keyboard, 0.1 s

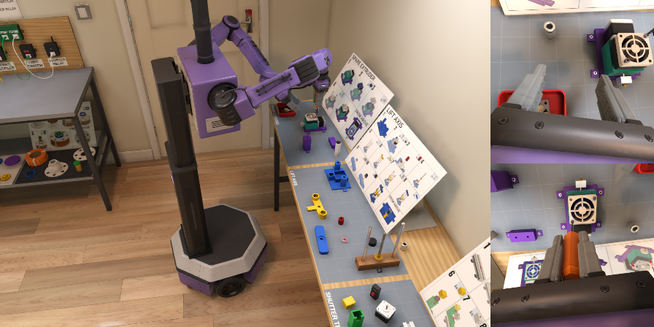R 288 964 1572, 0 100 0, -23 0 97, 20. L 208 1050 1683, 67 73 -7, -11 0 -99, 70. Base. Camera 1119, -3 64 77, 100 5 0

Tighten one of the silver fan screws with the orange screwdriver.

R> f1 e3 x20
